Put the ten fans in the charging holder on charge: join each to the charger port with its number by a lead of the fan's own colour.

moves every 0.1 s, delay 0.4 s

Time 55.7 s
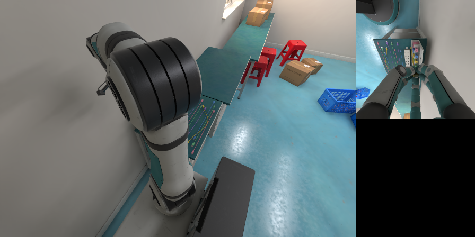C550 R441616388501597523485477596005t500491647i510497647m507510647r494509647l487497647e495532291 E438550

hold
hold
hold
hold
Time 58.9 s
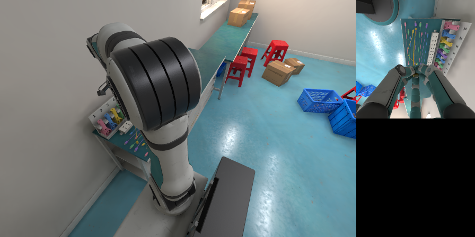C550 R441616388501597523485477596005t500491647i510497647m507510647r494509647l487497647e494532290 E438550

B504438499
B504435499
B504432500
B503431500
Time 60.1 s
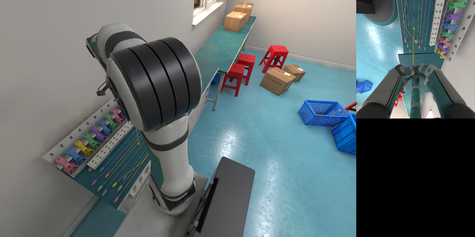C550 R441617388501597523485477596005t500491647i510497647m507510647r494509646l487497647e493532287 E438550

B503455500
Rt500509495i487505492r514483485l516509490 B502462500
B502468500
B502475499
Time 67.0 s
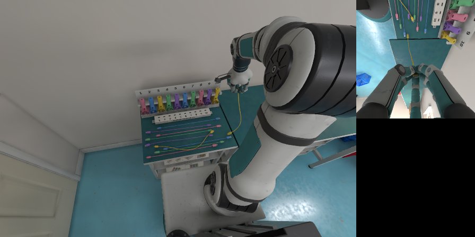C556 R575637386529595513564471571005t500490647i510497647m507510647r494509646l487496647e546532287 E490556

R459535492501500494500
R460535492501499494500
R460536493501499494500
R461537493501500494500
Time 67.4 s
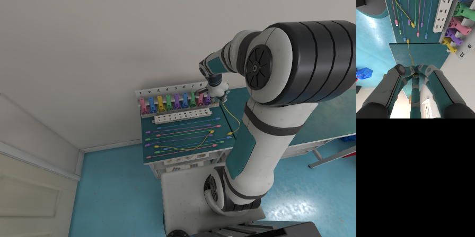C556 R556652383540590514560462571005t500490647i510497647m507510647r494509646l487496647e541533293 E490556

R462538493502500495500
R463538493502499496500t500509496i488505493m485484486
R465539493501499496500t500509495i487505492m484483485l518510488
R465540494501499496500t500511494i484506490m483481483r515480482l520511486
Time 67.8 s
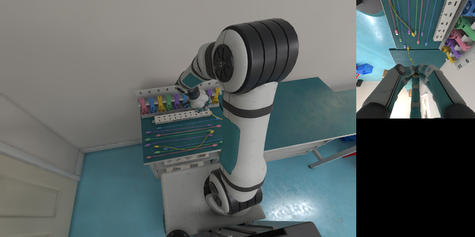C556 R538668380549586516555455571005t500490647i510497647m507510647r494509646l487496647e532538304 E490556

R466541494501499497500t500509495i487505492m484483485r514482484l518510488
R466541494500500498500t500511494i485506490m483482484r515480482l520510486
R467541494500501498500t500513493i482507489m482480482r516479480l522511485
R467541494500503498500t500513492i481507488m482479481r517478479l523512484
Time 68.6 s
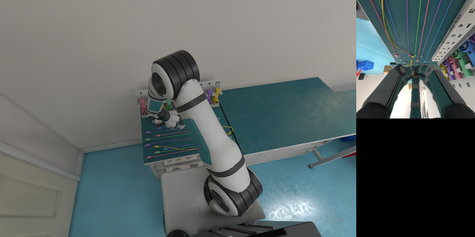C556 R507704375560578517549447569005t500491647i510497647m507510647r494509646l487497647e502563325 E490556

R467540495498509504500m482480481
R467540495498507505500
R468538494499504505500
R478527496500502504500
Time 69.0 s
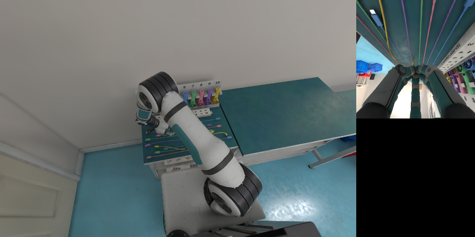C556 R491723373562578508556448564005t500491647i510497647m507510647r494508646l488497647e489583329 E490556

R489515497
R496506499t500510494i485506491m484482484r514481483l519511487
Rt500508496i489505493m485485487r513483486l516509489
Rt500509495i487505492m485484486r513482485l517510488
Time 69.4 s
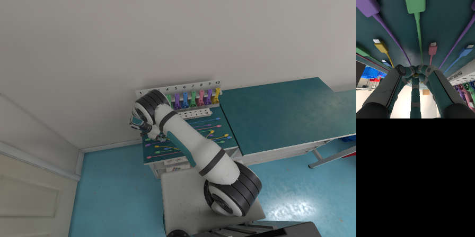C556 R477740371559581501565452560005t500491647i510497647m507510647r494508646l488497647e482602331 E490556

Rt500511494i485507490m483482484r514481483l520510486
Rt500510495i487506492m485484486r513482485l518510488
Rt500509495i488506493m485485487r513484486l517509489
Rt500507496i490505494m488488490r510487489l514508491
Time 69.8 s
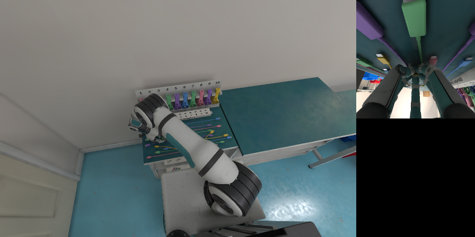C556 R475743371558582501565453559005t500490647i511497647m507510647r494508646l487496647e480607330 E490556

R501498499t500503498i496502498m495495496r504495496l505503497
R501497499t500500499i500500499m500500499r499500500l499500500
R501496499t500499500i501500500m500501500
R501495499r500500499
R501493500t500499500i501500500m500501500r500500499l500500499
R501491500t500498499i502499499m501502499r499502499l498499499
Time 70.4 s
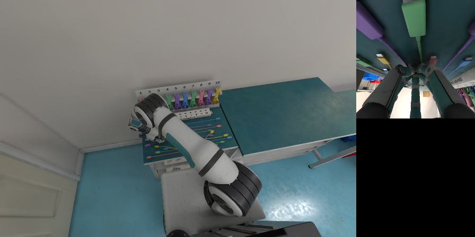C556 R475743371558582501565453559006t500489647i511497648m507510647r493509646l487496648e480607330 E490556

R501491499t500493499i505498499m504505499r497505500l495498499
R501493499t500491499i508497499m505507499r494509500l492497499
R501495499t500490500i510497500m506508500r493510501l491497500
R502496499t500490500i510497500m506508500r493510501l490497500
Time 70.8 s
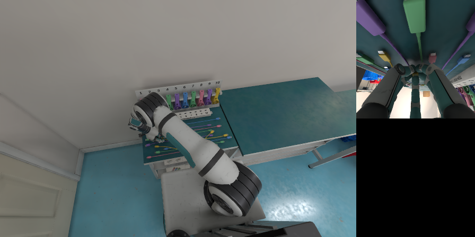C556 R475741371557582501565453559010t500488648i513496648m508511648r492510646l485496648e481605330 E490556

Rt500490500i511497500m507508500r493509500l490496500
R501498499t500489500i511496500m507509500r493509500l489496500
R501498499r496506500l493497500
R501497500l497499500
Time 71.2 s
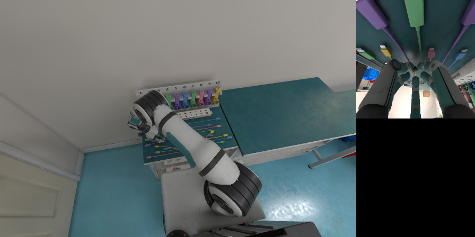C556 R475738371557582501566453559026t500479647i519494646m512517646r487517646l479493646e481602330 E490556

R501497500
R501496499
R498491499
R494484499
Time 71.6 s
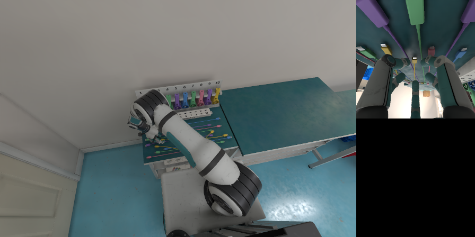C556 R475737370557582501565453559051t500466647i531490647m520527646r480528646l467489646e481602330 E490556

R491474498
R489467496
R492466496
R498470498
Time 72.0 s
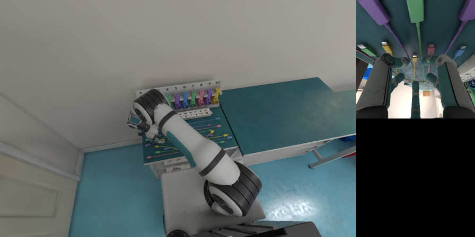C556 R474736371557582501565453560054t500465647i533489647m521529646r479529646l467489646e481600329 E490556

R501482500
hold
R501499499
hold
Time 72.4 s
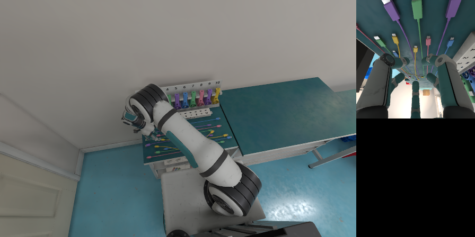C556 R470723370557582501565453559054t500465647i533489647m521529646r479529646l467489646e482591326 E490556

hold
hold
hold
hold
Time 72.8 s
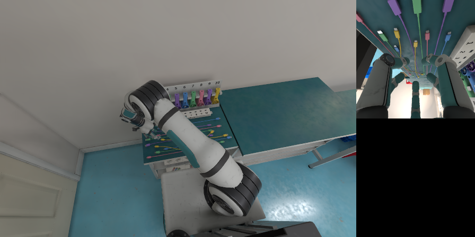C556 R470719370557582501566453559054t500465647i533489647m521529646r479529646l467489646e482588325 E490556

R502498499
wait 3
R506495503494495504500t500503500i497501500m498498500r502498500l502501500
R511491508488489509500t500505500i495502500m497496500r503496500l504502500
R516486512484483514500t500505500
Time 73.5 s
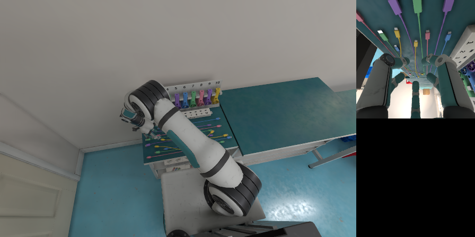C556 R470718370557582501565453559054t500465647i533489647m521529646r479529646l467489646e482588325 E490556

R519483514482478518500t500504500i496502500m497496500r502496500l504501500
R520482515484476519500t500503499i496501499m498497499r502497499l504501499
R520483515488474519500t500508497i489504496m493491496r507490496l511503496
R519483515492473519500t500501500i499500500m500499500r501499500l501500500
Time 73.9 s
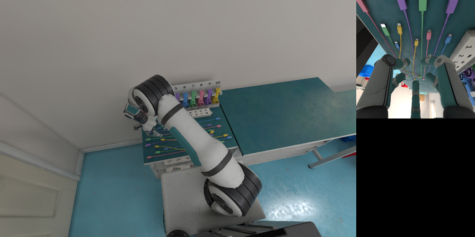C556 R473716372550587497561467572048t500468647i530490647m519526646r481526647l469490646e486584327 E490556

R519483515495472518500t500503499i496501499m498497499r502497499l503501499
R520483514499471517500t500496502i505498502m503503502r497504502l496499502
R519483514502472515500
R515486511503478511500
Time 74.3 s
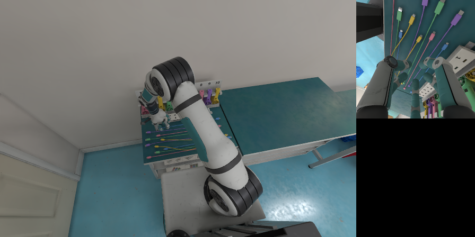C556 R480709379526596492534499594033t500475645i523493645m514520645r486520645l476492645e500571330 E490556

R510491507503484507500t500499500
R506495503502491503500
hold
hold
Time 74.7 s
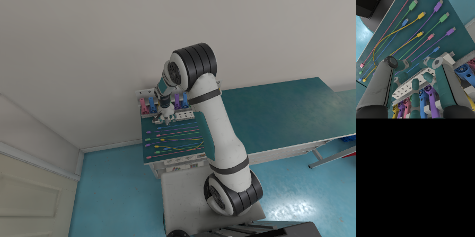C556 R487702386504600497492503600039t500472647i526491646m516522646r484522646l474492646e512561330 E490556

hold
hold
hold
Re501502498
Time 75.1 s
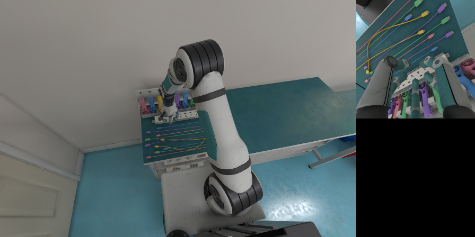C556 R489701387500600500481500598040t500471646i527491647m517522646r483523646l473491646e516559329 E490556

hold
R501498499e502504496
Re502505495
Re502506494
Re503506494
R501499499e503507494
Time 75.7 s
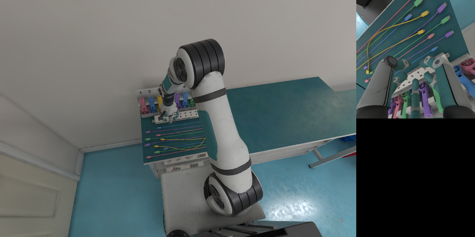C556 R489700387500600500481500598040t500471646i527491647m517522646r483523646l473491646e516558328 E490556

Re503508493
Re504509492
Re504510491
Re504511491
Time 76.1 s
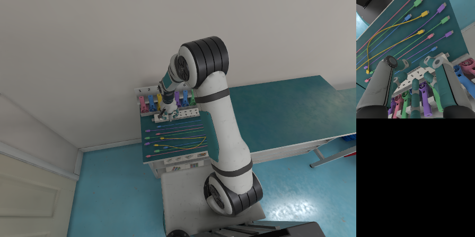C556 R489694387500600500481500598040t500471646i527491647m517522646r483523646l473491646e517555326 E490556

Re504511491
Re504511491
Re504512491
Re504513491
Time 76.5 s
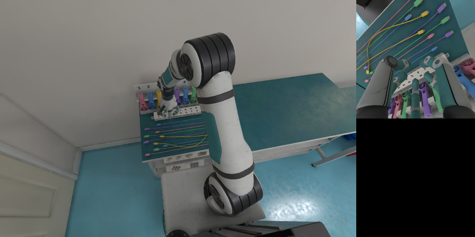C556 R489687387500600500481500598040t500471646i527491647m517522646r483523646l473491646e519551322 E490556

Re504513491
Re504513491
Re504513491
Re504514491
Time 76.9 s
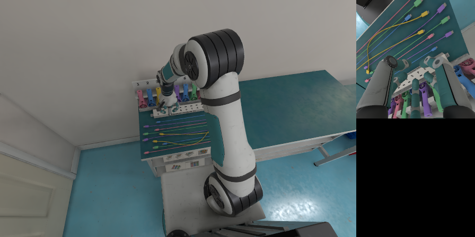C556 R489678387500600500481500598040t500471646i527491647m517522646r483523646l473491646e521547318 E490556

Re504515491
Re504515491
Re504515492
Re504515492
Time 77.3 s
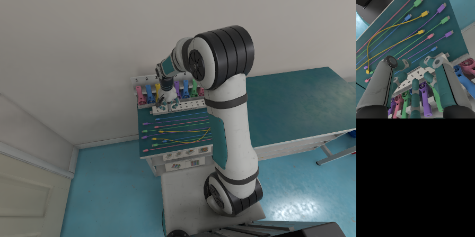C556 R489669387500600500481500598040t500471646i527491647m517522646r483523646l473491646e523544314 E490556

Re504516492
Re504516492
Re503516493
Re503514494
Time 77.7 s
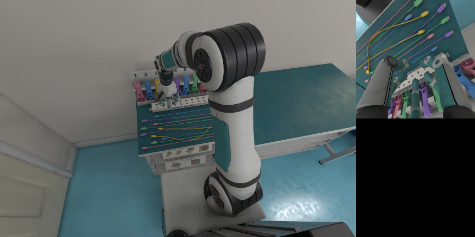C556 R489660387500600500481500598040t500471646i527491647m517522646r483523646l473491646e525541310 E490556

R501500499e502512495
Re502510496
Re501508497
Re501507498
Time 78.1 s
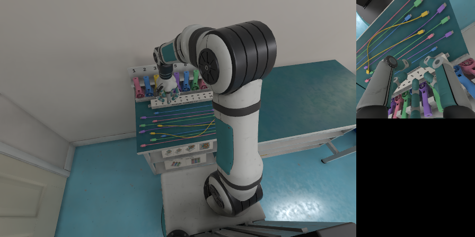C556 R489651387500600500481500598040t500471646i527491647m517522646r483523646l473491646e527539306 E490556

hold
Re500504499
hold
hold
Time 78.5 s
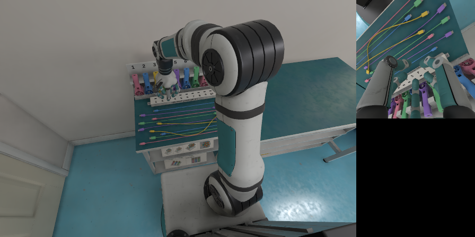C556 R489645387500600500481500598040t500471646i527491647m517522646r483523646l473491646e528538304 E490556

hold
hold
R489507499
R475515499500501500500
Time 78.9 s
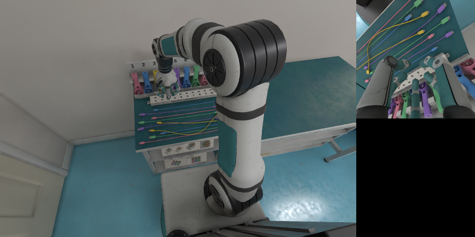C556 R489643387500600500481500598040t500471646i527491647m517522646r483523646l473491646e528538303 E490556

R462523499499501500500
R454527498499502500500
R450530498500502500500
R450530498501502501500
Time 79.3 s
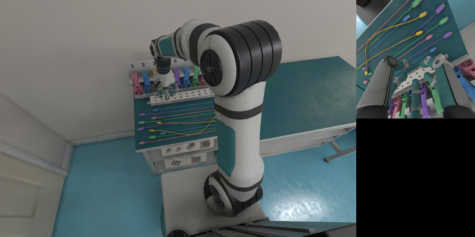C556 R485646387500600500481500598040t500471646i527491647m517522646r483523646l473491646e527538304 E490556

R453533498501502501500
R459536498501502502500
R472533498
R486525499501501501500
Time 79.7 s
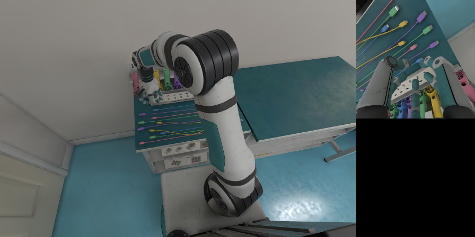C556 R464658387501600499484501599040t500471646i527491647m517522646r483523646l473491646e516546312 E490556

R496513499
hold
hold
hold
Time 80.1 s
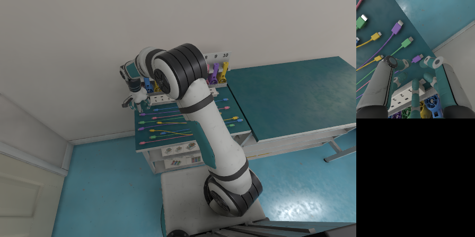C556 R449673386500600499487501599040t500471646i527491647m517522646r483523646l473491646e504556318 E490556

hold
R499509498
R498519497
R498523498
R499521499
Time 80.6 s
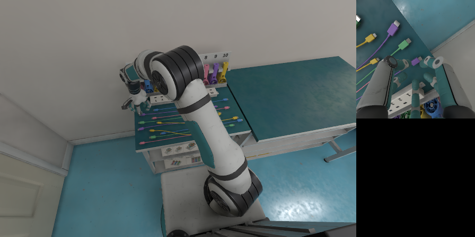C556 R448675386500600500487500599040t500471646i527491647m517522646r483523646l473491646e503558320 E490556

R501516499
R501510499t500501500i499501500m499499500r501499500l501500500
R501505499t500505500i495502500m497497500r503496500l504501500
R501504499i496502500l499500500
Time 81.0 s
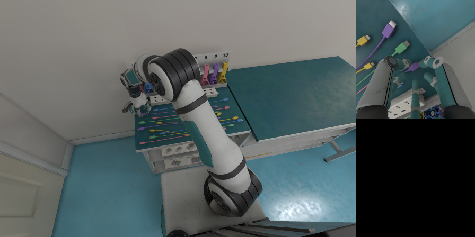C556 R447682386500600500487500599040t500471646i527491647m517522646r483523646l473491646e501561321 E490556

Rt500505500i495502500m497497500
Rt500505500i501500500m497496500r503496500
Rt500505500i501500500
Rt500505500m497496500r503496500
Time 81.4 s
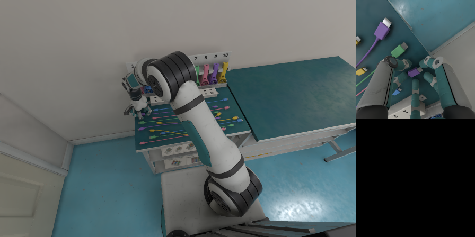C556 R447687386500600500487500599038t500472647i526491646m516522646r484522646l474491646e499563323 E490556

Rt500505500m497496500r503496500
Rt500505500m497496500r503496500
Rt500505500m497496500r503496500
Rt500505500m497496500r503496500
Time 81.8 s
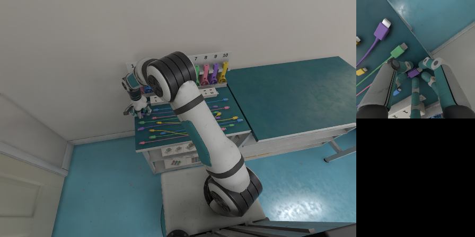C556 R446687386500600500487500599027t500478647i524492646m513518646r487518646l472491646e499563323 E490556

Rt500500499m497496500r501500500
Rt500504497i495502498m497495497r503495497l505501498
Rt500510495i487504495m492489493r508489493l513504495
Rt500516492i481506490m489485488r512484488l519506491
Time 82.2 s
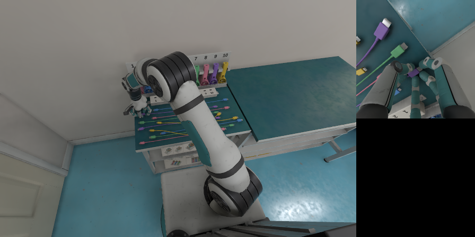C556 R446687386500600500487500599018t500483647i525492646m510514647r490514647l472491646e499563323 E490556

R502501498i483505491m489484488r511484488l517506491
R502498498
R503488499l516505492
R505477499501503500500
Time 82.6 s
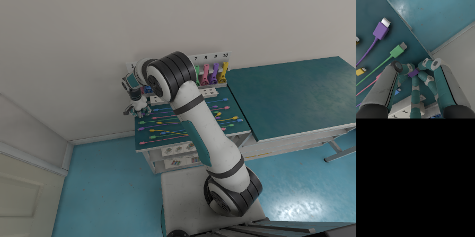C556 R446687386500600500487500599013t500484646i520494645m508511646r492512646l476492645e499563323 E490556

R517475502503517502500
R530480505504531503500
R536486507505537504500
R536490507505538505500
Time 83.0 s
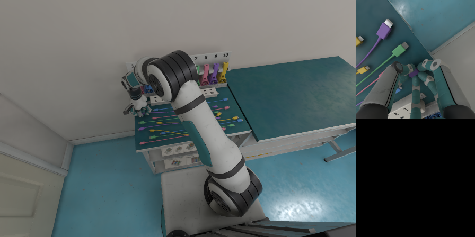C556 R447684386500600500488500599012t500485646i519494644m508511646r493512645l477492644e500562322 E490556

R536492507505539506500
R536493508505539507500
R534494509504538508500
R528496512504537508500
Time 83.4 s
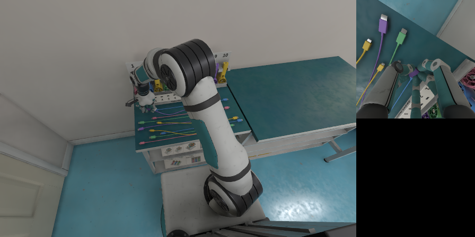C556 R459676388496600507533494594012t500485646i519494644m508511646r493512645l477493644e508553318 E490556

R509501521503530507500
R490506527502521505500
R482508524502511502500
R484505516
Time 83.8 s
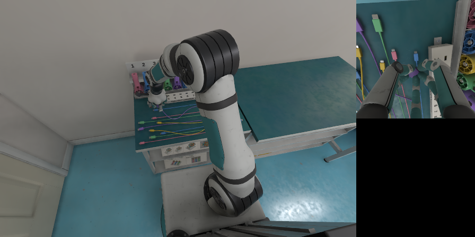C556 R474674393492598517581496559012t500485646i519494644m508511646r493512645l477493644e517547315 E490556

R491501507
hold
hold
hold
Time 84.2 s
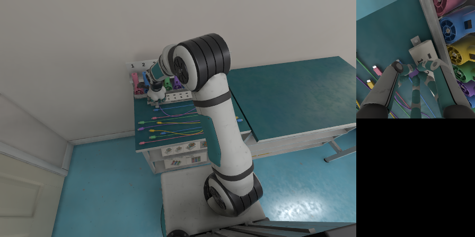C556 R470677403492597522594500535012t500485646i519494644m508511646r493512645l477493644e515551319 E490556

hold
R500502502500500501500
R499505505
R500505503
R501504500i486504492m490485488r509485489
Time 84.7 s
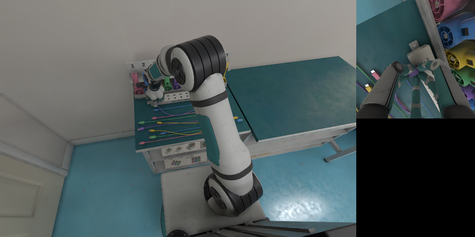C556 R468677405492597523594500535012t500485646i519494644m508511646r493512645l477493644e514552321 E490556

Rt500507495i491502496m494492493r505491494l511503496
Rt500495499i501499500m503504499r496503499l502501500
Rt500488500i508497502m509512501r490511501l495499502
Rt500485501i510496503m511514502r489513502l494498502
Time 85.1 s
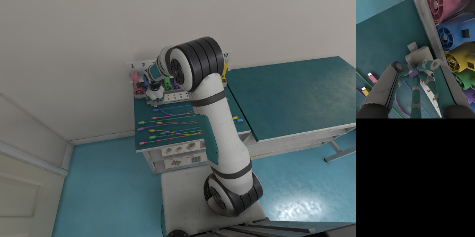C556 R468679406491597523594500535012t500485646i519494644m508511646r493512645l477493644e513554322 E490556

Ri510496502r491511502l494498502
Rt500495501i505498501m504505501
Rt500499500i501500500r495506502l499500500
Rt500501500
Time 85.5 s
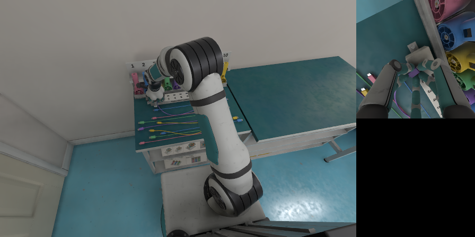C556 R468679406491597523594500535021t500480646i521493645m510514645r490515645l476492645e513554323 E490556

Rl501500500
Ri499500500r496505503
hold
Rr496505503
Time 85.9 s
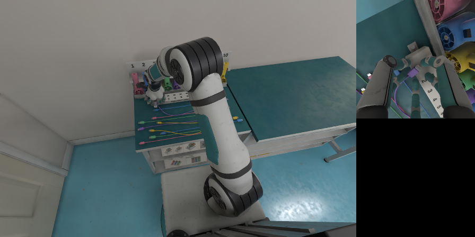C556 R468679406491597523594500535043t500469647i530490647m518525647r484523645l471491647e513554323 E490556

R501500499r495505503
R501498499
R501491499r500501500
R502484499r503497499
R502478494
R503476491r502497499
R502483493
